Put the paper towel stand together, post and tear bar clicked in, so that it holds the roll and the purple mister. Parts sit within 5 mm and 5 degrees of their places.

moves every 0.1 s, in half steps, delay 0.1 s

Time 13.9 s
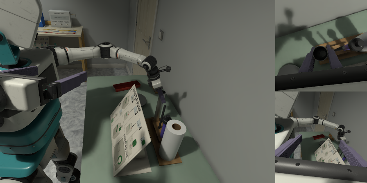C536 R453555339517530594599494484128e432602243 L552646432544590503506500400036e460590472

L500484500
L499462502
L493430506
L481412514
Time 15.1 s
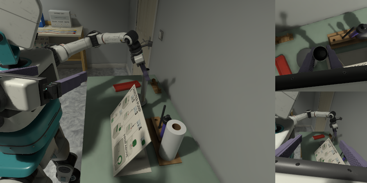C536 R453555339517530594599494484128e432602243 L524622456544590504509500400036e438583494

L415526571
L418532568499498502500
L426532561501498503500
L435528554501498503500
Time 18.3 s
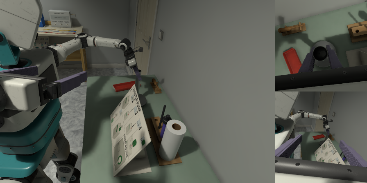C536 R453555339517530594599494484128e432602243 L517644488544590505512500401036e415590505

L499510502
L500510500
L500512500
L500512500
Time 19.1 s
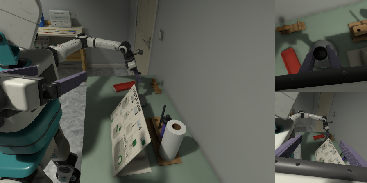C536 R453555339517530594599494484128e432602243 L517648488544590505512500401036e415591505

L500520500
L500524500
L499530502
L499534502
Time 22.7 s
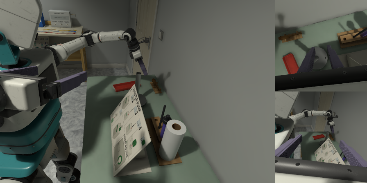C536 R453555339517530594599494484128e432602243 L525624472545589505511500401040e427585500

L539518404500502500500
L539520404
L539518404498502499500
L539518404
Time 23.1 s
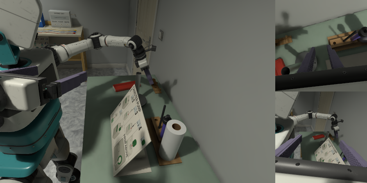C536 R453555339517530594599494484128e432602243 L533628450545589505509500400040e442584492

L540518406500502500500
L538518405500504500500
L538516405e550494434
L535516415
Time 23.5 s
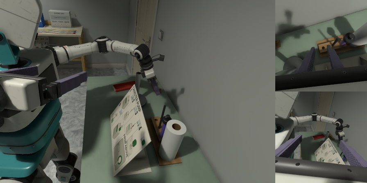C536 R453555339517530594598494484128e432602243 L542632430545589503507500400040e455584478

L529512428
L521510448500502500500
L513506468
L505502487
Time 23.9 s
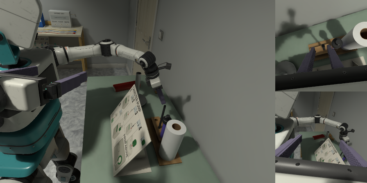C536 R453555339517530594599494484128e432602243 L548634416544590503507500400040e463584465

hold
hold
L504512500
L511528500
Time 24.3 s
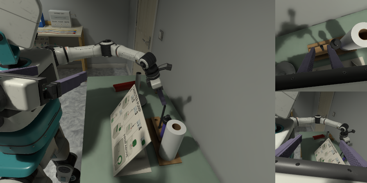C536 R453555339517530594599494484128e432602243 L548634415545589503507500400040e464584464

L519552501
L523570501
L524574499499500497500
L522562500
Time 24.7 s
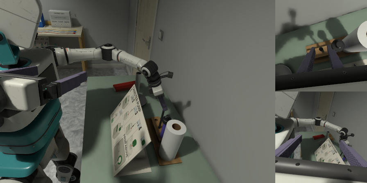C536 R453555339517530594599494484128e432602243 L552647415545589503507500400040e465589462

L515544500
L511526500
L504512502
hold
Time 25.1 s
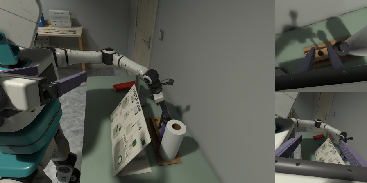C536 R453555339517530594599494484128e432602243 L555655415545589503507500400040e466594460

hold
L500500500500502500460
hold
L500500500500500500500
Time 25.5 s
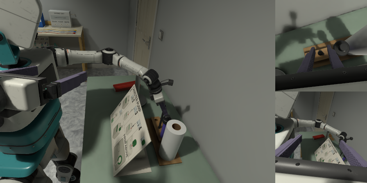C536 R453555339517530594599494484128e432602243 L555655415546589502506500400040e466594460

hold
hold
hold
hold
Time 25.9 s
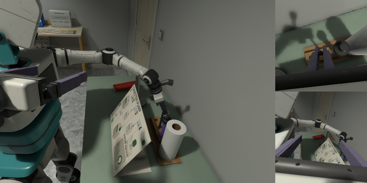C536 R453555339517530594599494484128e432602243 L555655415546589503506500400012e466594460

hold
L500482500
L500462500
L499432502
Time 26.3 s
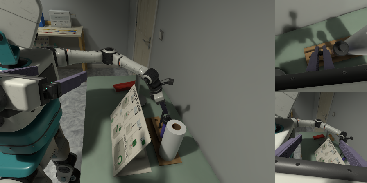C536 R453555339517530594599494484128e432602243 L555653415546589503506500400012e466594460

L495408507
L488394513
L482394518
L473398528
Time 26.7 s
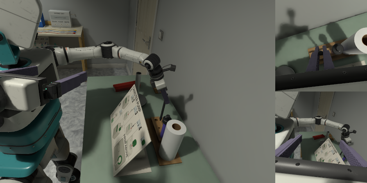C536 R453555339517530594599494484128e432602243 L554633417546589502506500400012e465585462

L466402536500504500500
L459410544500508500500
L452418550499510502500
L445426555501510503500
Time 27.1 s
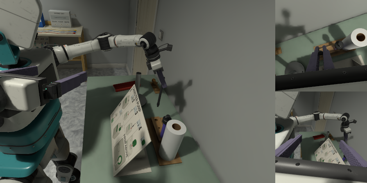C536 R453555339517530594599494484128e432602243 L546612425546589501502500400012e460577469

L441430560502510501500
L440432562500510500500
L440434564499510502500
L437442565499510502500
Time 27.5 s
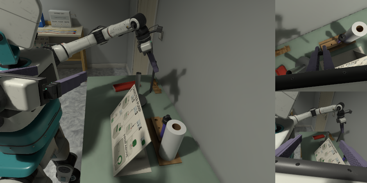C536 R453555339517530594599494484128e432602243 L533597438546589497494500400012e451572480

L434452568502510501500e444490548
L429470573502512501500
L429494575499514502500
L435530569499516502500
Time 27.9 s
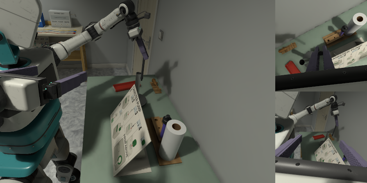C536 R453555339517530594599494484128e432602243 L518588453546589493486500401012e439571491

L444560559499516502500
L455582547499514502500
L464594535500512500500
L475604524502510501500
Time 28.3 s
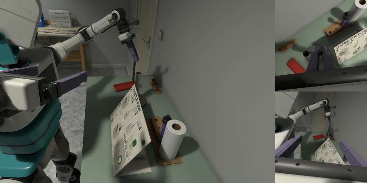C536 R453555339517530594599494484128e432602243 L507602465545589488475500403012e422580502

L479606520501508503500
L482608517499508502500
L482606517500510500500
L482596517500508500500
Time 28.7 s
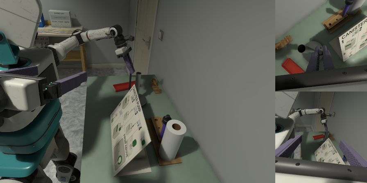C536 R453555339517530594599494484128e432602243 L502625470543589485468500405012e408587507

L486582514500506500500
L492560510500504500500
L495536507500504500500
L497516503
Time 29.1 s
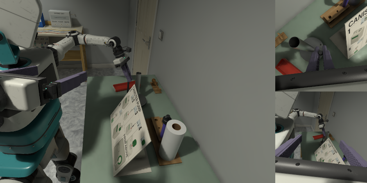C536 R453555339517530594599494484128e432602243 L500641472543589484464500407012e400589508

hold
hold
hold
L512500496
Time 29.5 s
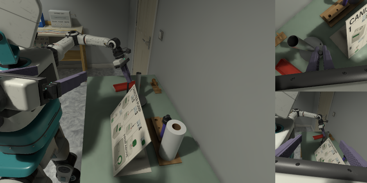C536 R453555339517530594599494484128e432602243 L499642473542589483463500407012e400589508

L526500493
L547502491
L562506486
L562514486e562500491
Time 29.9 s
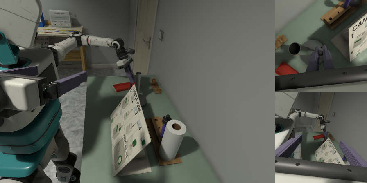C536 R453555339517530594599494484128e432602243 L507643471542589483463500407012e406590507

L554520489
L535528495
L515538495
L505532498
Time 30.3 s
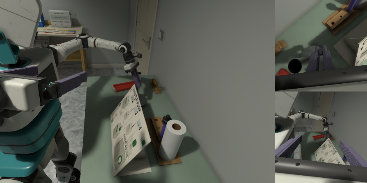C536 R453555339517530594599494484128e432602243 L516648469542589483463500407012e417590505

L500520500
hold
hold
hold
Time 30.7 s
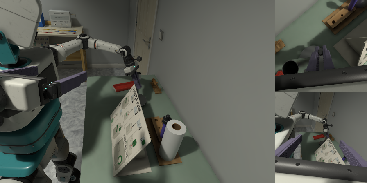C536 R453555339517530594599494484128e432602243 L517652469542589483463500407012e417591505

L500502500
L500504500
L500508500
L500510500
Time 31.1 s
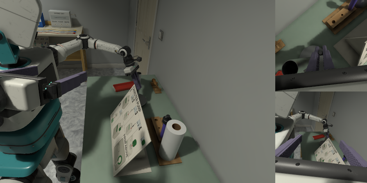C536 R453555339517530594599494484128e432602243 L517653469542589483463500407012e417592505

L500510500
L500510500
L500512500
L500512500
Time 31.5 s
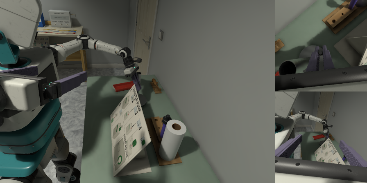C536 R453555339517530594599494484128e432602243 L517655469542589483463500407012e417592505

L500514500
L500512500
L500510500
L500510500
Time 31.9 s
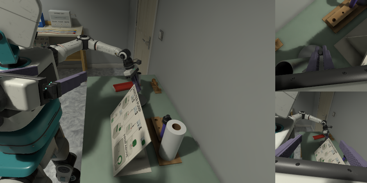C536 R453555339517530594599494484128e432602243 L516658469542589483463500407012e417593505

L500514500
L500518500
L502524501
L502528501
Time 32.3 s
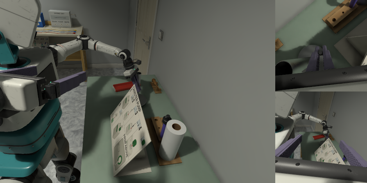C536 R452555338517530594599494484128e432602243 L516658469543589484463500407012e417593504

L500534500
L500536500
L499542502
L499546502
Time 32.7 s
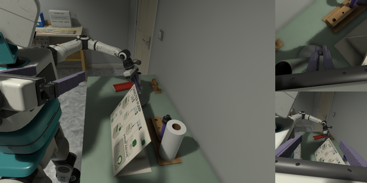C536 R452555338517530594598494484128e432602243 L517658469543589483463500407012e417593504

L499552502
L501504503
hold
L502504501501500503500
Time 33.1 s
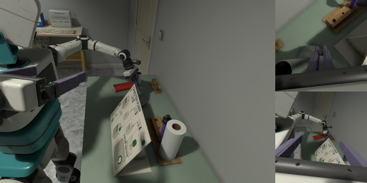C536 R453555339517530594598494484128e431602243 L517658469544588483463500407012e417593505

hold
hold
hold
L499496502
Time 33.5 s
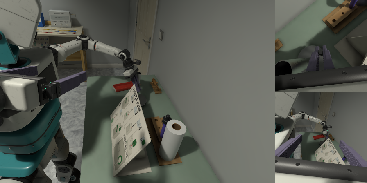C536 R453555339517530594599494484128e432602243 L517658469544588483463500407012e416593505

L499490502
hold
hold
hold
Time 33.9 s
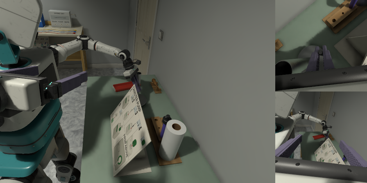C536 R453555339517530594599494484128e432602243 L517658469544588483463500407012e416593505

L499492502
L499494502501500503516
L499496502
hold
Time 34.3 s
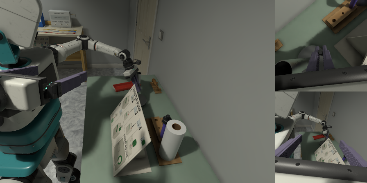C536 R453555339517530594599494484128e432602243 L517658469544588483463500407012e416593505

hold
L499500497
L499486497
L498466499
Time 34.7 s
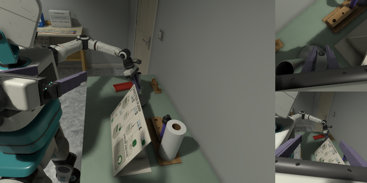C536 R453555339517530594599494484128e432602243 L517657469543589483463500407028e417593505

L502438494
L506414485
L514408467500498500500
L524416447500498500540
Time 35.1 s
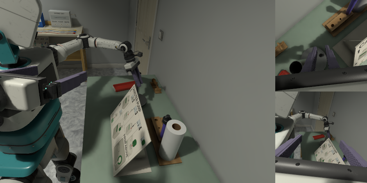C536 R453555339517530594599494484128e432602243 L518642467543589483464500407028e418591504

L531430428500498500540
L536446417500498500540e567478469
L539466408499498497540
L542482403499496497540
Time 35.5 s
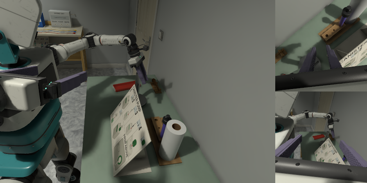C536 R453555339517530594599494484128e432602243 L525627450544589484465500406045e430587499

L542498403501496498540
L542506401499498497540
L542510401499498497540
L542512403499498497520
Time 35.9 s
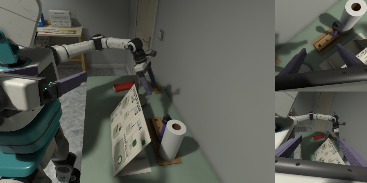C536 R453555339517530594599494484128e431602243 L534627429545588485467500406113e446585488

L542512401499498497500e558492431
L542512401499498497500
L542508401499498497500
L540510402499496497500
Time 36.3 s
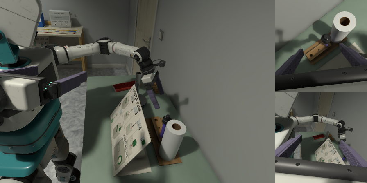C536 R453555339517530594598494484128e431602243 L543630407546588485469500405122e459584473

L540510402
L542510403499498497500
L539510410499498497500
L532508422
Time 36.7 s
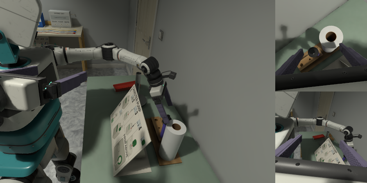C536 R453555339517530594598494484128e431602243 L552632386547587486471500404122e468584452

L524506447
L515502469
L507500488499498497500
L502500496
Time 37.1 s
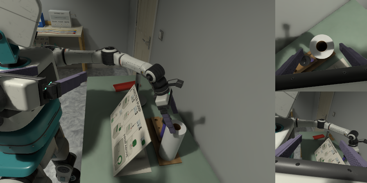C536 R453555339517530594599494484128e431602243 L556633376547587486472500404122e471584438

hold
L500500500
L502502501
L505512498
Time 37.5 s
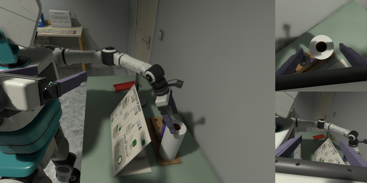C536 R453555339517530594599494484128e431602243 L556633375548586486472500404122e471584438

L508526497
L517548494501502498500
L525568493
L526572493
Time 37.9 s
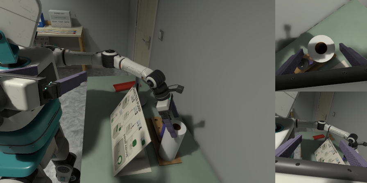C536 R453555339517530594599494484128e432602243 L559641374549586486472500404122e472587436

L522562494499500497500
L515542495
L510526497
hold
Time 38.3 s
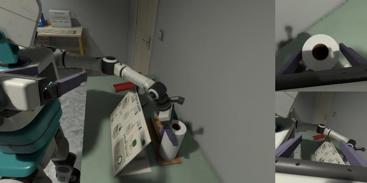C536 R453555339517530594599494484128e432602243 L563653373549586485472500404122e472594431

hold
L500500500
L500500500500500500467
hold
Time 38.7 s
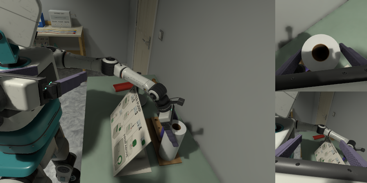C536 R453555339517530594599494484128e431602243 L563654373550586485472500404122e472595430

hold
hold
hold
hold
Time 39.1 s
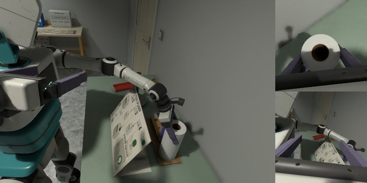C536 R453555339517530594599494484128e431602243 L563654373549586485471500404094e472595430

L500498500
L500484500
L500464500
L500434500
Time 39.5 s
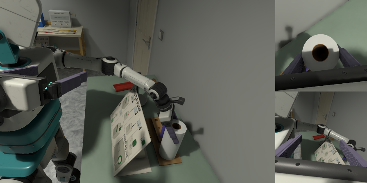C536 R453555339517530594599494484128e431602243 L564651373549586485471500404090e472594430

L500410500
L500396500
L500394500
L497394503
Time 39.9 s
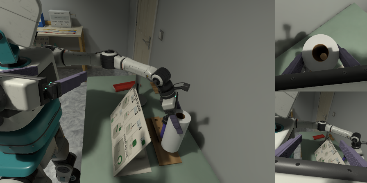C536 R453555339517530594599494484128e432602243 L564632373549586485471500404090e472585430

L495394511
L491396522
L487400532
L483406547500494500500
